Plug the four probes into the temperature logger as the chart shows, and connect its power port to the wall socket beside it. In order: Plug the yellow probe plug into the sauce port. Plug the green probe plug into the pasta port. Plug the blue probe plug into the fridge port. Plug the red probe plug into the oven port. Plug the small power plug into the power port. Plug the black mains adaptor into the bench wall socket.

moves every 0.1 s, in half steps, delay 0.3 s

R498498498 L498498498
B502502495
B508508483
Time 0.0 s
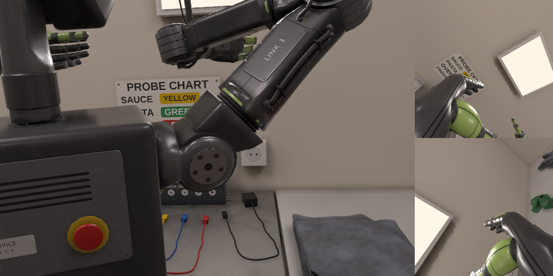C514 R513498487500498600600506500096t515488623i521606624m504606625r487607622l472604602e550487404 L436498462595491530529491405096t515512623i521394624m504394625r487393622l472396602e352559434

B516515466
B523521451
B529525440
B533528434
B534529432
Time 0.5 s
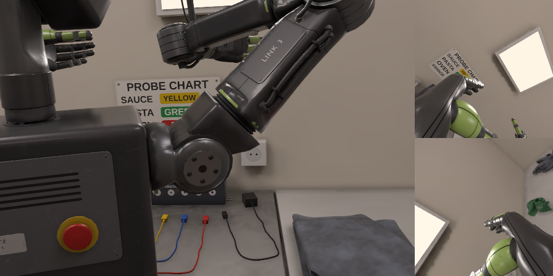C514 R516498484507497600600507493096t515488623i521606624m504606625r487607622l472604602e547486401 L438498465597491523522491403096t515512623i521394624m504394625r487393622l472396602e352559441

B531527435
B527523443
B522519454
B514513470
B506506486
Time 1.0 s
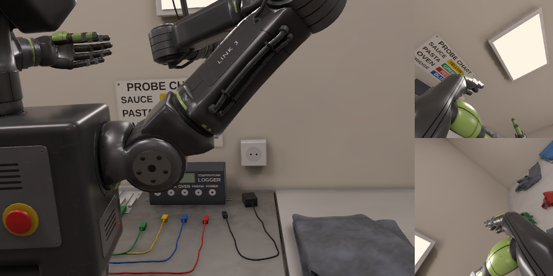C514 R523498479531498595595506469096t515488623i521606624m504606625r487607622l472604602e535487389 L442498479600491499498490400096t515512623i521394624m504394625r487393622l472396602e354559474

hold
hold
hold
hold
hold
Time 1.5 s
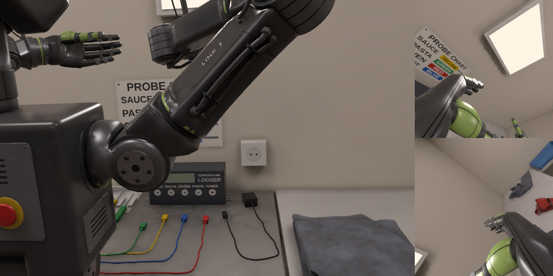C514 R525498475538498592592506462096t515488623i521606624m504606625r487607622l472604602e529487385 L445498482599491492491491401096t515512623i521394624m504394625r487393622l472396602e357559488

hold
L496498497
hold
hold
hold
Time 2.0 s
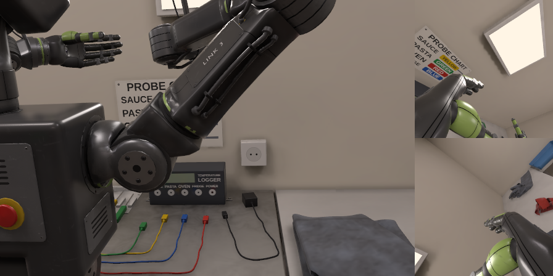C514 R525498476538498592592506462096t515488623i521606624m504606625r487607622l472604602e529487385 L445498483599491492491491401096t515512623i521394624m504394625r487393622l472396602e357559487

Ri499500500m500495500r500499500
Ri497500500m500471496r500482501l500495503
Ri495500500m501447477r501452490l503467506
Rm502448460r502438461l507440489
Ri497500500m502470456r502457450l507444460
Rr501484462l502472455
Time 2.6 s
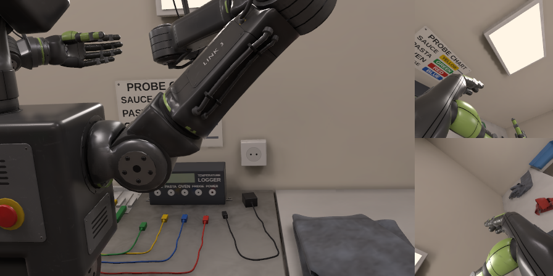C514 R526498476538498592592506462096t515488623i520606624m504596625r487602622l472603603e529487385 L445498482599491492491491401096t515512623i521394624m504394625r487393622l472396602e357559487

Rm500499489r501498481
Rm500499497l501500492
Rr500500496l501500496
R498498498r500500498l501500498
R503498496501500504500l500501497
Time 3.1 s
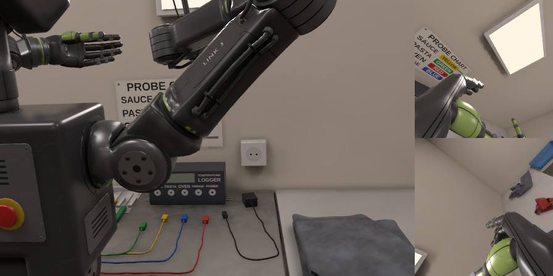C514 R526498476538498592592506462072t515488623i515605624m506544576r490540571l478539564e529487385 L445498482599491492491491401096t515512623i521394624m504394625r487393622l472396602e357559487

R511500494501502508500l500500499
R520504489502504512500
R524506488503504519500e519522481
R528510486503502523500e520530477
R533514485504502527500e526538476
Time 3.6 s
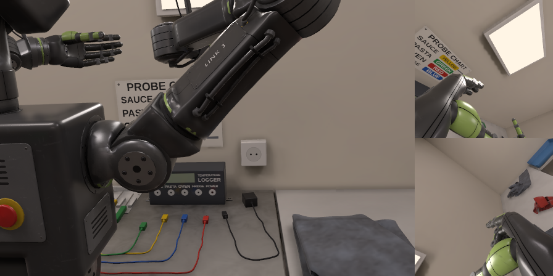C514 R527499475539499592592509462072t515488623i515605624m506543575r490540566l479539560e530488384 L445498482599491492491491401096t515512623i521394624m504394625r487393622l472396602e357559487

R535518485505500533500e530548476
R534522489506498537500e532556479
R530528492506496541500e535564481
R523532497507492546500e536570487
R515534506508488550500e535574495
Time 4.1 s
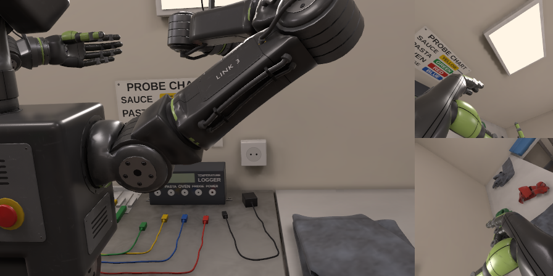C514 R536503472540505592586532461072t515488623i515605624m506543575r490540566l479539560e536497379 L445498482599491492491491401096t515512623i521394624m504394625r487393622l472396602e357559487

R503536517510482552500e536582506
R490534525510476552500e534588515
R475528533512470552500e530588529
R461524543512466552500e527588545
R449528553508464550500e525584563
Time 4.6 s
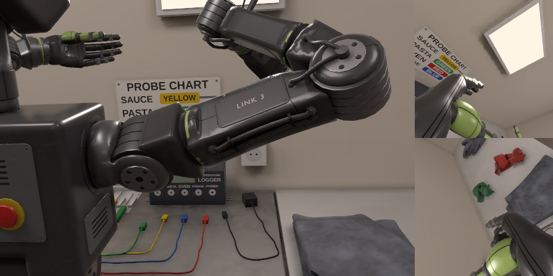C514 R542513473526512596567569473072t515488623i515605624m506543575r490540566l479539560e546517376 L445498482599491492491491401096t515512623i521394624m504394625r487393622l472396602e357559487

R442544560498466542500e514578577
R437566565487470532500e507564584 Le502498500
R433584565479476521500e501552587
R426590559474478510500e492538588
R417592554471476504500e486534591
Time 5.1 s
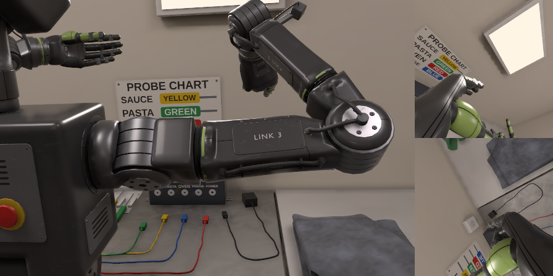C514 R530522485491510599533594494072t515488623i515605624m506543575r490540566l479539560e552540390 L445498482599491492491491401096t515512623i521394624m504394625r487393622l472396602e357559487

R407586548472474498500e480522592
R399580539473474494500e476516589
R394572532474474488500e467506596
R393566524474472482500e461498595
R396562516477472476500e458488589
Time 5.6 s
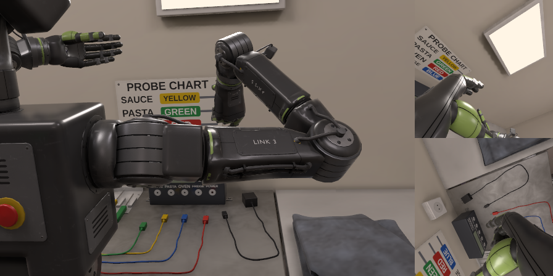C514 R509548502467531589526594477072t515488623i515605624m506543575r490540566l479539560e550551415 L445498482599491492491491401096t515512623i521394624m504394625r487393622l472396602e357559487

R401558509480472473500e455480582
R411552500483474469500e449476579
R420546496485476465500e448470573
R432542494487478464500e445464566
R442536493490478462500e444460558
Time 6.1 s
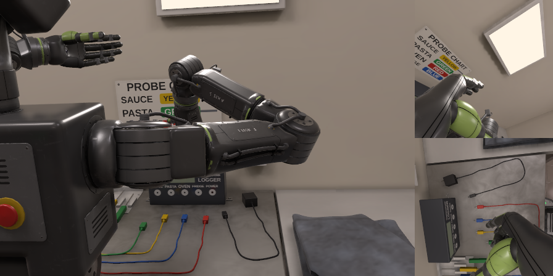C514 R480568508455557569550580467072t515488623i515605624m506543575r490540566l479539560e539549440 L445498482599491492491491401096t515512623i521394624m504394625r487393622l472396602e357559487

R455534493492480460500e443462552
R467528493494482461500e445460544
R477522494498486461500e446462538
R484514496500488462500e446458532
R490510496500490464500e449460527
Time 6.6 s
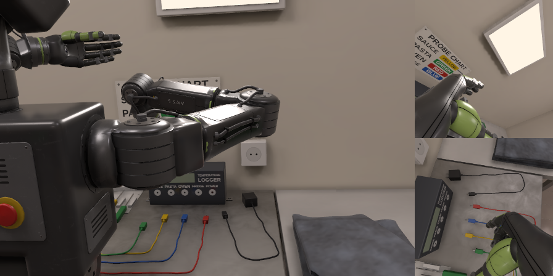C514 R464580506466578553580554472072t515488623i515605624m506543575r490540566l479539560e524540457 L445498482599491492491491401096t515512623i521394624m504394625r487393622l472396602e357559488

R496508499501490466500e454468521
R500504500503492468500e459474518
R502500500504494472500e466474513
R504498501503494478500
R504498501503496482500e475480506
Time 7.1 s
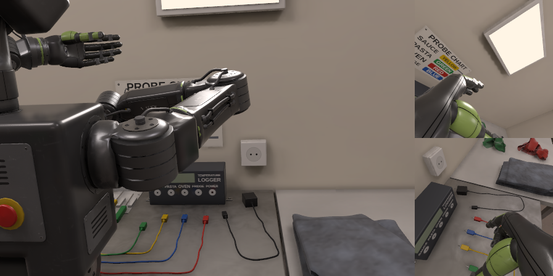C514 R461585506489586549596522482072t515488623i515605624m506543575r490540566l479539560e510529465 L445498482599491492491491401096t515512623i521394624m504394625r487393622l472396602e357559488

R504496501502498484500
R502496500502498488500
hold
R502496498
hold
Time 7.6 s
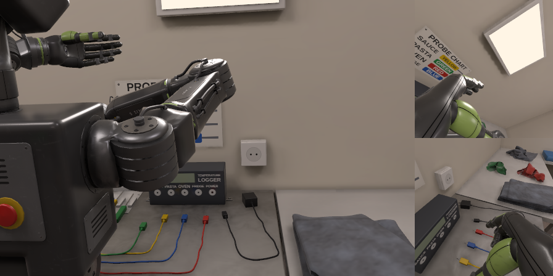C514 R463585507504586551599503487072t515488623i515605624m506543575r490540566l479539560e503524467 L445498482599491492491491401096t515512623i521394624m504394625r487393622l472396602e357559488

R500498498
hold
hold
hold
hold
R499496496
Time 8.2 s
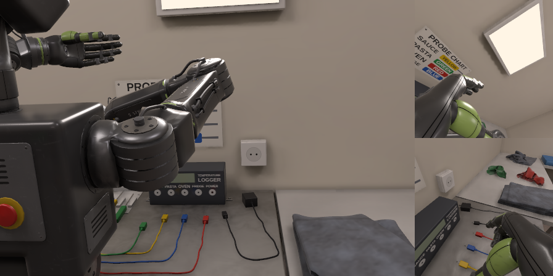C514 R463585507506586551599500487072t515488623i515605624m506543575r490540566l479539560e502523468 L445498482599491492491491401096t515512623i521394624m504394625r487393622l472396602e357559488

hold
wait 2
R502520502t500510501i500485501e490496502
R501544508t500512501i500484501e483506507
R500558512t500514501i500486501e484526512
R500564512t500512500i500487500e490540513
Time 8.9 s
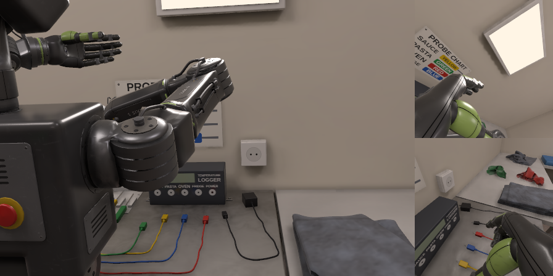C514 R463585507506586551599501488071t515488623i515604624m506543575r490540566l479539560e502523468 L445498482599491492491491401096t515512623i521394624m504394625r487393622l472396602e357559488

R502564512t500513500i500487500
R502564512t500512500
R502564512502500500500t500505500i500499500
R500564512t500503500i500496500m500500499r500501499l500500499
R500554510t500502500i500499500r500501500
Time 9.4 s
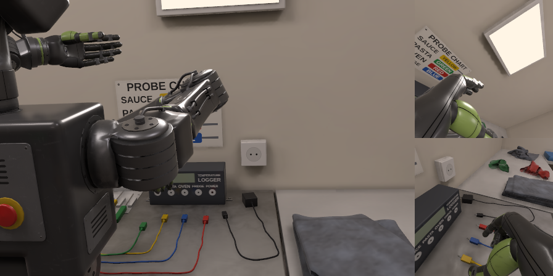C514 R463602511506585551599500487036t515510624i515579625m506543575r490540566l479539560e499530470 L445498482599491492491491401096t515512623i521394624m504394625r487393622l472396602e357559488

R501542508t500504500
R500524502t500502500i500497500
R500506498t500506499i500493499m500500499r500500498l501500499
Rt500501500i500501500m500500501r500499500l501500500
Rm500500501
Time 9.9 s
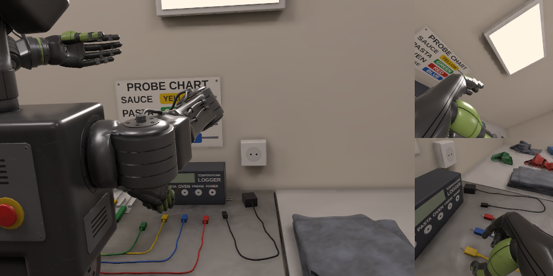C514 R464617514507585552599500487029t515516624i515576625m506543574r490541566l478539559e495540472 L445498482599491492491491401096t515512623i521394624m504394625r487393622l472396602e357559488

R500500500t500504500i500497500r500500501l500500501
R501510506500502500500i500496500
R504520511t500505500i500496500
R506526515500502500500t500504500i500496500
R504526515500504500500t500503500
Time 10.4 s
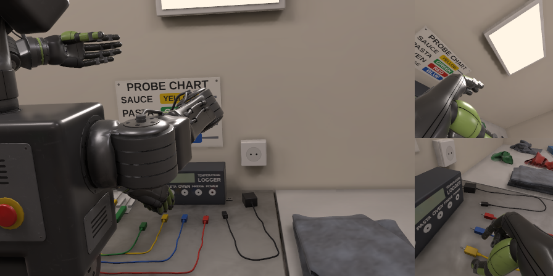C514 R464618514507585552599500487023t515520624i515573625m506543574r490540566l479539559e495541472 L445498482599491492491491401096t515512623i521394624m504394625r487393622l472396602e357559488

R502524510t500504500i500496500
R501520504t500504500i500496500
R500518500t500504500i500496500
R500514500500500500500t500504500i500496500
R500508498t500504500i500496500
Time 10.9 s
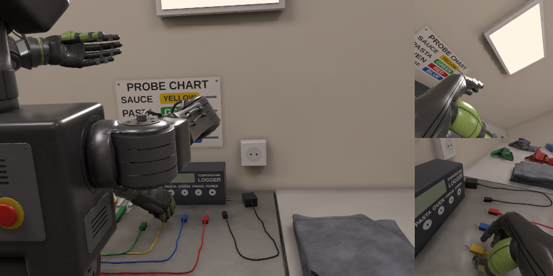C514 R465625518508585552599500485014t515526624i516567625m506543574r490540566l479539560e493545473 L445498482599491492491491401096t515512623i521394624m504394625r487393622l472396602e357559488

Rt500504500i500496500
Rt499504500i500495500
Rt499504500i500495500
Rt500501499i500498499
R500494500t501505498i501494498m500500499r500500499l500500499
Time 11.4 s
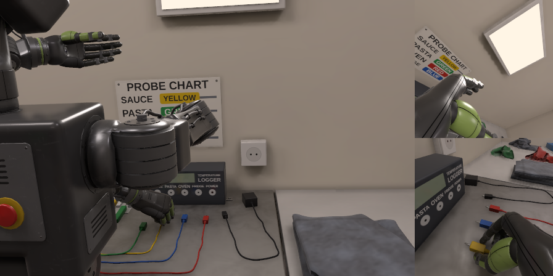C514 R465628518508585552599500485006t516532624i516562626m506543574r490540566l479539560e492548473 L445498482599491492491491401096t515512623i521394624m504394625r487393622l472396602e357559488

R500476502t501510497i501491497m500500497r500500497l500500497
R497456508t501511497i501490497l501500497
R484452528500502500500t501511497i502490497m500500497r500500497
R472462548500504500500t501511497i502489496m500500497r500500497l501501498
R464478563500506500500m500500497l501501498
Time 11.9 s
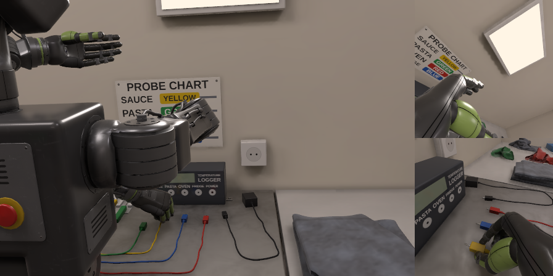C514 R465624519508585552599500485004t515533624i516560625m506544573r490540564l478539558e493546473 L445498482599491492491491401096t515512623i521394624m504394625r487393622l472396602e357559488

R463490567500506500500m500500497r500500497l500500498
R475496557i501490497m500500497r500500497l500500498
R490500541
R499500522m500500497r500501497l500501498
hold
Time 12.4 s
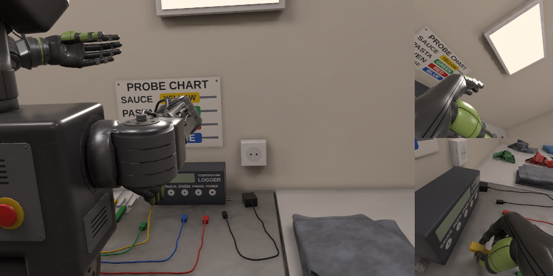C514 R457618534510585551598500481003t515533624i516559625m506544568r490540560l479540554e483545475 L445498482599491492491491401096t515512623i521394624m504394625r487393622l472396602e357559488

Rm500500497
Rm500501498r499501499l500501499
hold
R500498500
R503498505500498500500m500500499r500502499
R505498507498496500500
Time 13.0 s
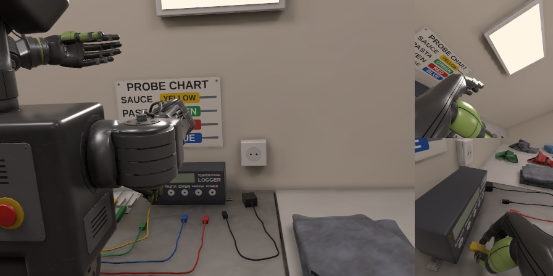C514 R457618538510585551598500481004t515534624i516560625m506545563r490541557l478541551e479546475 L445498482599491492491491401096t515512623i521394624m504394625r487393622l472396602e357559488

R505498507498496500500
R503498505
R501498504
R499498504
R500498502
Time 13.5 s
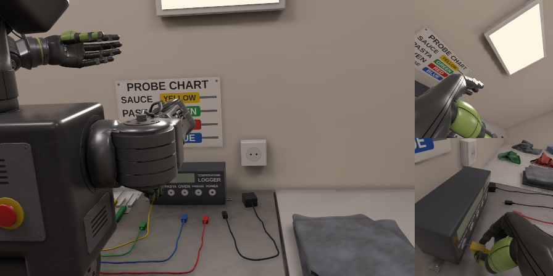C514 R457618540509586551599500483004t515534624i516560625m507545562r490543556l478542551e479546475 L445498482599491492491491401096t515512623i521394624m504394625r487393622l472396602e357559488

hold
hold
hold
R500498502t503521492i504479491m500500502r500499501l500500501
R499498504t505534484i507467482
R497498504t506540478i508461476m500500501r500500501
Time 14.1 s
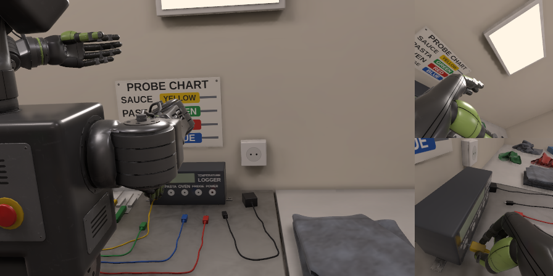C514 R457618541509586551599500483004t515534624i516560625m507545562r490543556l478542551e478547475 L445498482599491492491491401096t515512623i521394624m504394625r487393622l472396602e357559488

R497498506i508461476r500501500l501500500
R497498506m500500499r500501499l501500499
R497498508i509460475e496512499
R496498510t507538479l500500499e496516499
R496500510e494514499
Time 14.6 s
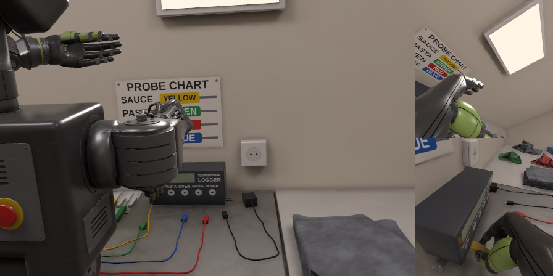C514 R457618541509586550599499483001t515536623i516560625m507545564r490543557l478542552e477547475 L445498482599491492491491401096t515512623i521394624m504394625r487393622l472396602e357559488

R496498514e492514499
R496498516e492518499
R495498517t507535480i510457474e494516497
R495500519e490514498
R495500521e488512498
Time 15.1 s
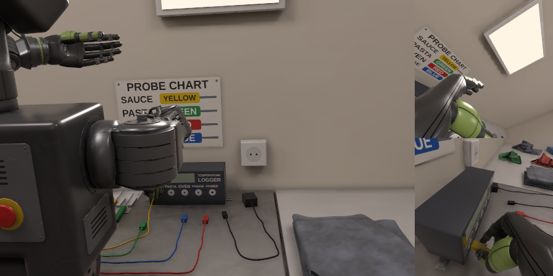C514 R457618543509586550598499483000t515538623i515562625m507545563r490543556l478542551e476550475 L445498482599491492491491401096t515512623i521394624m504394625r487393622l472396602e357559488

R496500516t508532483i510455473e492514499
R496498516t507533481i510455474e499514496
hold
R497500508
R498500500
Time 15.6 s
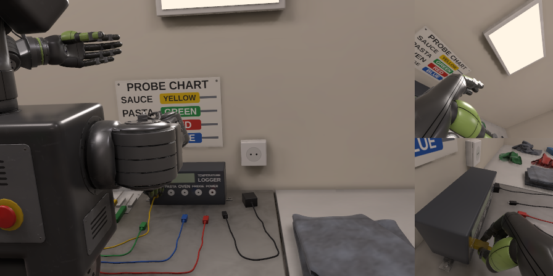C514 R456618545510586550598499482000t513542621i515566626m507545563r490543556l478542551e475553475 L445498482599491492491491401096t515512623i521394624m504394625r487393622l472396602e357559487

R501498494
R501498492
R501498492
hold
hold
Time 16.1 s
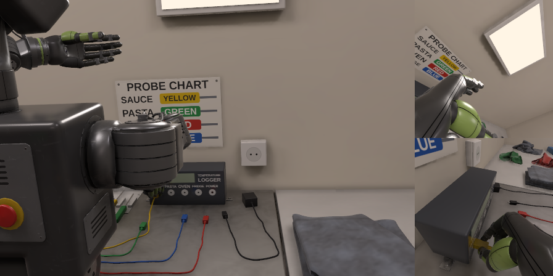C514 R456618545509586550599499483000t513543621i515566626m507545563r490543556l478542551e476554475 L445498483599491492491490401096t515512623i521394624m504394625r487393622l472396602e357559488

hold
R503498496t504525487i507463483
R507498495t501509497i502486497
R509498495t500499500i500501500
R509494493t500499499i500505500
R507478483t500498499i499507500
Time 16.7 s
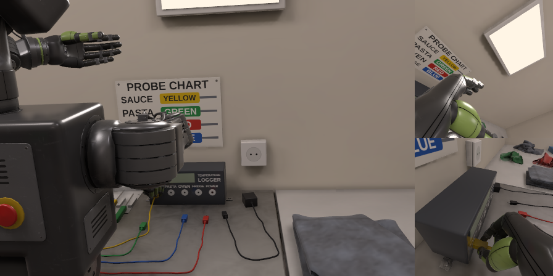C514 R456618544509586551599499483000t514542621i515566626m507545563r490543556l478542551e478554475 L445498482599491492491491401096t515512623i521394624m504394625r487393622l472396602e357559488

R502462472t501486501i500510500m500499505r500498503l500499504
R497462455502500500500t501482502i500503500m500500506r500497504l500499503
R491474438t501487502m500500506r500498507l501498506
R488488419500498500500m500500506l500499503
R484498408500498500500m500499505r500499503l500500503
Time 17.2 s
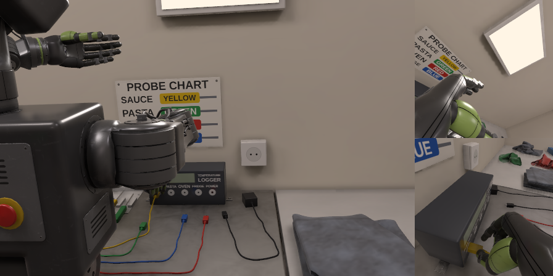C514 R458614541509586551599499483009t514534622i515572626m507544564r490543557l478541552e482551475 L445498482599491492491491401096t515512623i521394624m504394625r487393622l472396602e357559488

R482504404500498500500r500500502l500500502e510476500
R484510406500498500500r500500502e493468503
R486518421r500500502
R487530439l501500501e488506502
R493538456r500500501e481506503
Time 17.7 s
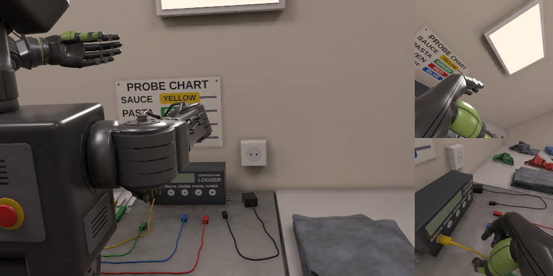C514 R454612520507585552599500485022t514521624i515573626m507543573r490540564l478540558e489547474 L445498482599491492491491401096t515512623i521394624m504394625r487393622l472396602e357559488

R496532471e486510502
R497520483e492510501
hold
hold
hold
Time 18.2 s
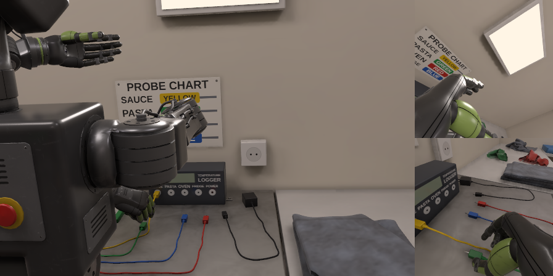C514 R451620506508585552599500486022t514521624i515573626m507543574r490540566l479539559e486547474 L445498482599491492491491401096t515512623i521394624m504394625r487393622l472396602e357559487

R489490504
R478484511
R474490512
R476500510
R485502506
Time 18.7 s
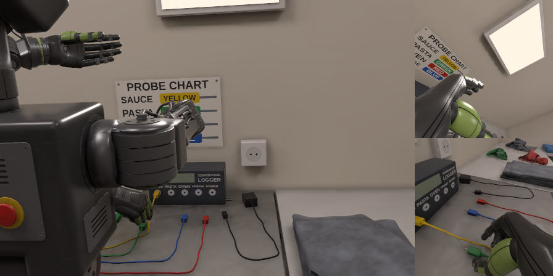C514 R449620506508585552599500485022t515521624i515573626m507543574r490540566l479539559e484547475 L445498482599491492491491401096t515512623i521394624m504394625r487393622l472396602e357559487

hold
hold
hold
hold
hold
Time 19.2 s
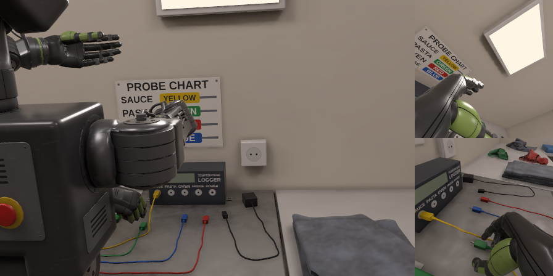C514 R445619508508585552599500485022t515521624i515573626m507543574r490540566l479539559e480547475 L445498482599491492491491401096t515512623i521394624m504394625r487393622l472396602e357559487

hold
R502498498
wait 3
R507510497
R513524496
R513528496
R509522495500502500500
R507520497
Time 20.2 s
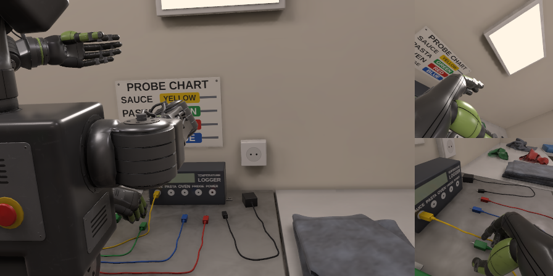C514 R446620508507585552599500486022t515521624i515573626m507543574r490540566l479539559e480548475 L445498482599491492491491401096t515512623i521394624m504394625r487393622l472396602e357559487

R504518499
R502510498
hold
hold
hold
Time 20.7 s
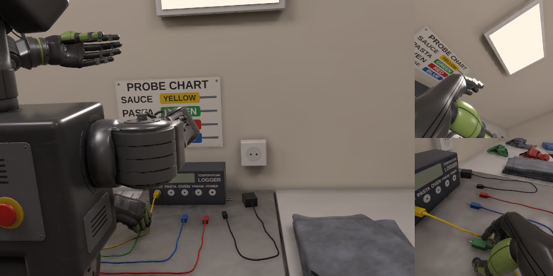C514 R448627508508585552599500485022t515521624i515573626m507543574r490540566l479539559e481552475 L445498482599491492491491401096t515512623i521394624m504394625r487393622l472396602e357559487

R503500496500498500500t501505500i500493499
R505500497500496500500
R506498499t500504500i500493499
R506498499t500503500i500496500
R507498497t500503500i500496500
R507498497t500503500i500496500
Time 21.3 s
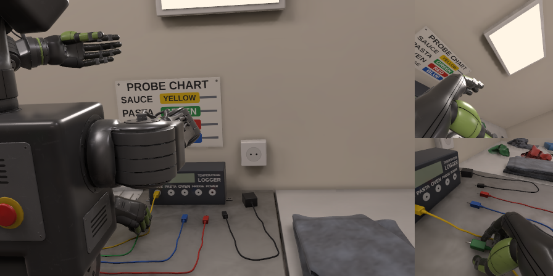C514 R449628507507585552599500487015t515526624i515567625m507543574r490540566l479539559e481552474 L445498482599491492491491401096t515512623i521394624m504394625r487393622l472396602e357559487

R506498499t500504500i500496500
R504498499t500504500i501496500
R502498498t500504500i501496500
Rt500504500i501496500
Rt500503499i500496499
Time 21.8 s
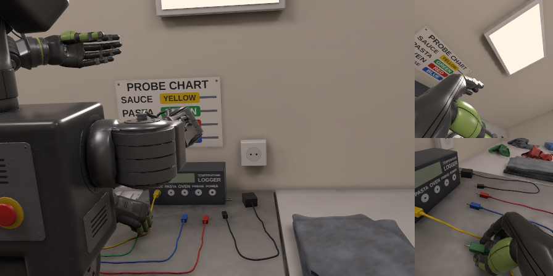C514 R450628507507585552599500487007t515530624i515561625m507543574r490540566l479539559e483551474 L445498482599491492491491401096t515512623i521394624m504394625r487393622l472396602e357559487

R500494498t500508498i501491498m500500498r500500498l500500499
R502476498t501513496i502487495m500500497r500500497l500500497
R502456498i502488496m500500497r500500497
R505444505i502488496m500500497r500500497l501500498
R510442514m500500497r500500497l501501498
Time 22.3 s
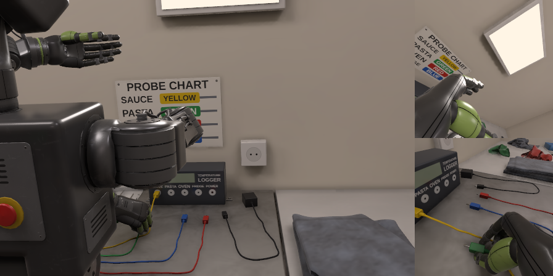C514 R450627507507585552599500487004t515532624i516558626m507543573r490540565l479540559e483551474 L445498482599491492491491401096t515512623i521394624m504394625r487393622l472396602e357559487

R523454532500502500500m500500497r500500497l501501498
R535470550500504500500
R541484563500504500500m500500497r500500497l500500498
R542490565500504500500
R542492565502506500500m500500497r500501497l500500498
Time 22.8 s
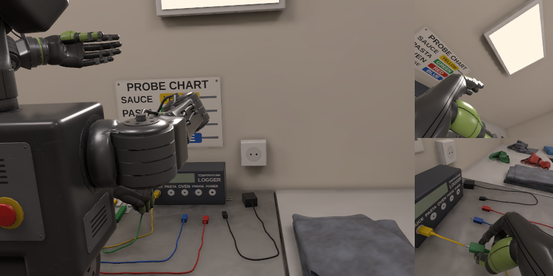C514 R454615512507585551599500486004t515532624i516558626m507543568r490540560l479540555e487543474 L445498482599491492491491401096t515512623i521394624m504394625r487393622l472396602e357559487

R541496561502506500500
R532506552
R524516542500502500500m500501498r499501499l500501499
R512524528
R505528519
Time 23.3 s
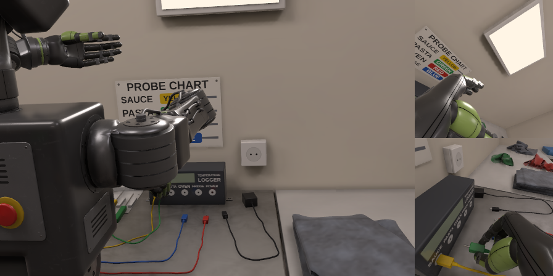C514 R465613530510585551598500481004t515532624i516558626m507543564r491541557l479541552e491541473 L445498482599491492491491401096t515512623i521394624m504394625r487393622l472396602e357559487

R503516509m500501500r500502499
hold
hold
hold
R500498498
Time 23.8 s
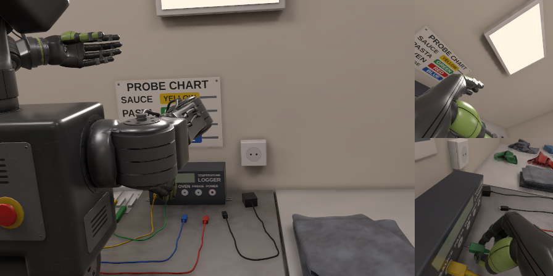C514 R468619536510585551598500480004t515532624i516558626m507545563r490542556l478542551e489545474 L445498482599491492491491401096t515512623i521394624m504394625r487393622l472396602e357559487

R502498502500502500500
R503498505500506500500
R503498507500508500500
R503498507
R503496505
R501496504
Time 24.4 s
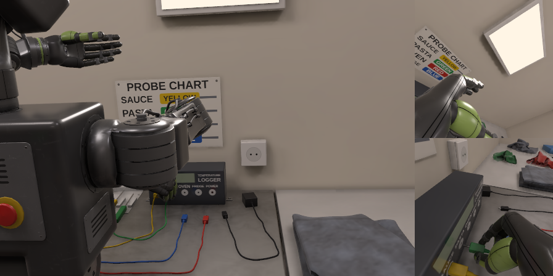C514 R469618537511585551598500478005t515532624i516558626m507545563r490543556l478542551e488546474 L445498482599491492491491401096t515512623i521394624m504394625r487393622l472396602e357559487

R501498504
hold
R500498500
hold
hold
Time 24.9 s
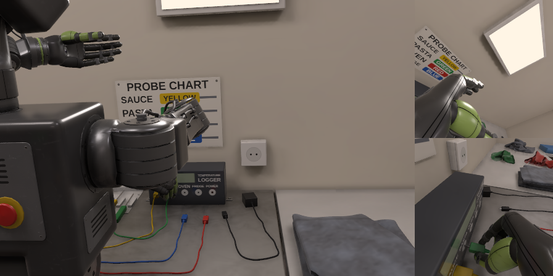C514 R469618539512585551597500476005t515532624i516558626m507545563r490543556l478542551e487546474 L445498482599491492491491401096t515512623i521394624m504394625r487393622l472396602e357559487

R500498502t503522492i503478490m500499501r500500501l500500501
R497498504t505535483i507466480m500499502
R495498503t507541478i506460473m500500501
R493498503i503460473m500501500
R493498503t511539479i507462475m500501499r500500499l500500499
